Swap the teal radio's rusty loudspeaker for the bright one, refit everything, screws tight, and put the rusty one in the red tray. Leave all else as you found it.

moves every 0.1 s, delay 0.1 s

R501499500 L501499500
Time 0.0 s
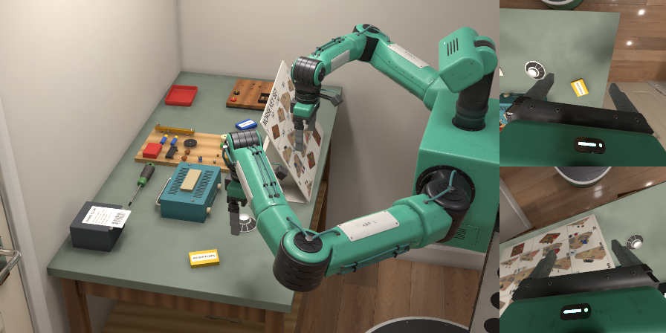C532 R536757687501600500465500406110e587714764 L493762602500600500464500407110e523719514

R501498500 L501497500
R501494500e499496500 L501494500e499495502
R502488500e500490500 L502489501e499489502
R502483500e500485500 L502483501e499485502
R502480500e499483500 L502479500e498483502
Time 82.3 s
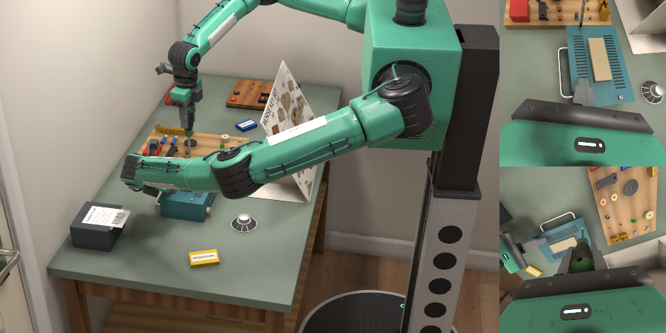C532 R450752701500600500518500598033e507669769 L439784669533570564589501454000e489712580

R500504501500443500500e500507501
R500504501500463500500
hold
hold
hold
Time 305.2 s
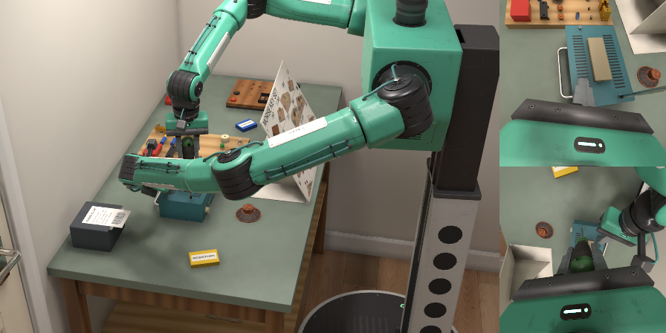C532 R454752655499600500401499485033e496664732 L438784669533570563589500454000e490713581

R499497501500453500500
R499500501500443500500e499510502
R499499500500441499500
R500499499500441499500e499508499
R500500499500440500500
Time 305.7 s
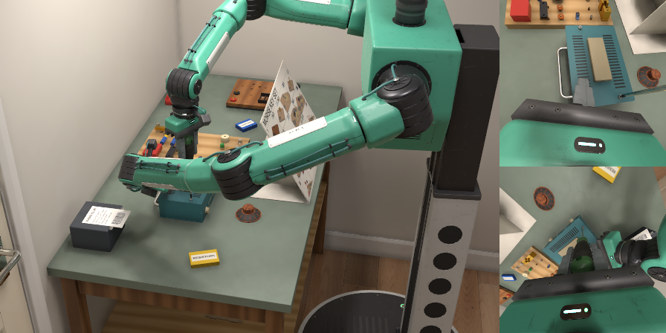C532 R454751655500600500451500413033e495668733 L438784669533570563589500454000e490713581

R500499499500440500500e499508499
R501499500500441500500
R501500500500441500500e499506499
R501501500500441500500
R501499500500441500500e499504498
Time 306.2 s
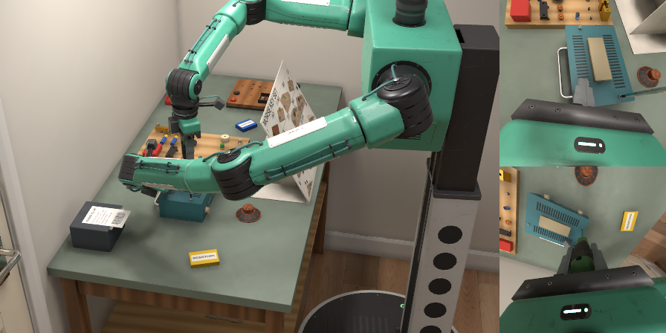C532 R454751654500600500556500417033e495671734 L438784669533570563589500454000e490713581

R502499500501440500500
R502499501501440500500
R502500501500441499500e500506501
R501500501500441499500
R501500502500441500500e500503501
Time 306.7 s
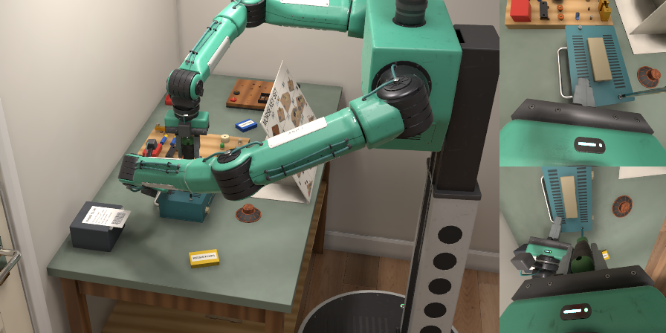C532 R454751654500600500599500512033e495673735 L438784669533570563589500454000e490714581

R502500502500441500500
R501499502500440500500e500503501
R501500502500441500500
R500499502500441500500e500504501
R500500503500441500500
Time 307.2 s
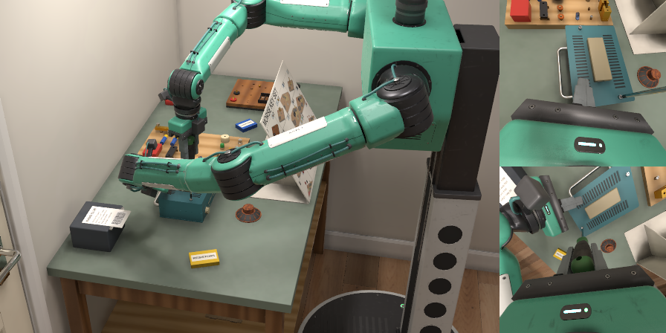C532 R455751655500600500534500594033e495675736 L438784669533570563589500454000e490713581

R500500502500446500500e500505501
R500504502500465499500
R500507501500490500500
R501507500500523500500e500502498
R501504499500547500500e499499495
